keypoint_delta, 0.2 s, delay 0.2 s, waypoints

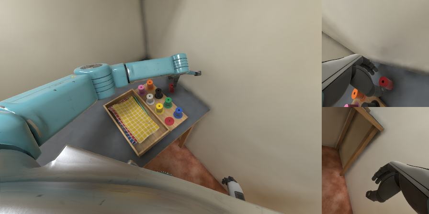R 296 704 -9, 3 100 9, 28 -10 96, 34, tips 15 22 125, 21 71 125, 4 71 126. L 64 508 480, 0 100 0, 15 0 -99, 49, tips 15 -15 125, 21 -79 126, 4 -79 125. Base. Camera 1366, 0 85 53, 100 0 0

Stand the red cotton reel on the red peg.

R501500500499499504497501496t500500500i500500500m500500500 L500512500500501496499501505t500499500i500500500m500499500 B500500500
